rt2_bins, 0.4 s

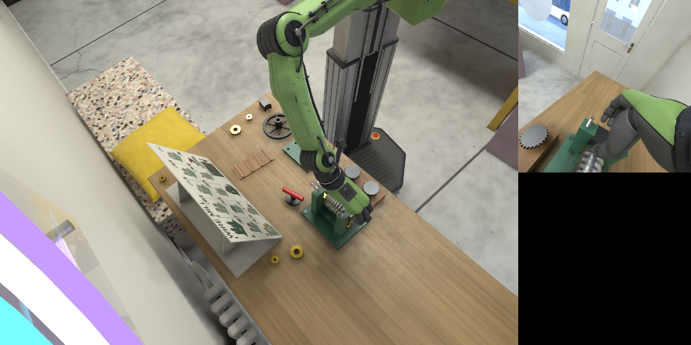R 443 -456 165, -3 16 -99, 97 23 1, 41, tips 14 18 125, 21 74 125, 4 74 125, -13 74 122. Base. Camera 709 -790 1071, -48 15 -86, 48 87 -11

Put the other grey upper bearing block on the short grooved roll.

0 128 129 162 129 128 129 151 128 129 127 128 128 128 128 128 128 128 128 128 128 128 128
